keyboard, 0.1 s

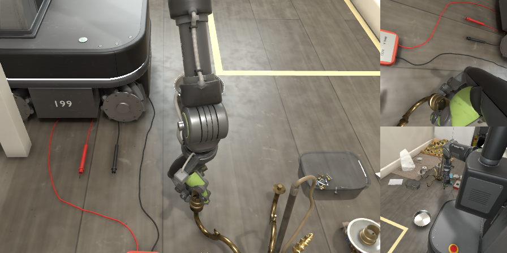R 39 654 446, 43 86 -26, -65 50 57, 30, tips 16 28 113, 26 75 114, 7 73 114, -12 47 63, -26 44 58. Camera 756, 3 71 70, 100 -4 0

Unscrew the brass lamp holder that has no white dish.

> s1 q5 x16 thumb 0 -1 1 little 1 0 -1
